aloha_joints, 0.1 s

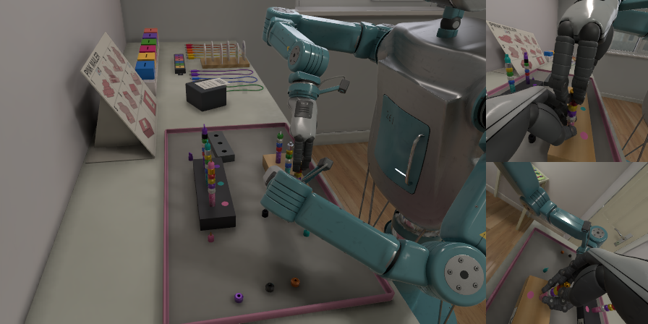R joints 110 17 -92 110 79 -55 31, 435 79 135, 0 0 -100, 38 92 0, 5, tips 12 37 123, 23 54 124, 6 61 126. L joints 52 31 -35 94 100 -86 -3, 438 81 65, -65 -36 -67, -48 87 -1, 5, tips 13 -36 123, 25 -55 125, 5 -58 126. Torso joints 205. Base. Camera 686 693 547, -17 -83 -54, -98 18 3
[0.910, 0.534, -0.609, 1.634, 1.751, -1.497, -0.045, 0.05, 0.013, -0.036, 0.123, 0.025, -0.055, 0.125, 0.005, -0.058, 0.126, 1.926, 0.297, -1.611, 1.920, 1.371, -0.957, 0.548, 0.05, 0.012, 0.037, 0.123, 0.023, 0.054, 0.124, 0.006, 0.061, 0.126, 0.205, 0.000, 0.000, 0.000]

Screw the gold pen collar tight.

[0.910, 0.535, -0.608, 1.638, 1.751, -1.496, -0.042, 0.00, 0.018, -0.059, 0.114, 0.021, -0.042, 0.119, 0.005, -0.046, 0.120, 1.966, 0.228, -1.625, 2.004, 1.135, -1.177, 1.150, 0.00, 0.018, 0.051, 0.118, 0.022, 0.053, 0.123, 0.005, 0.048, 0.120, 0.204, 0.000, 0.000, 0.000]
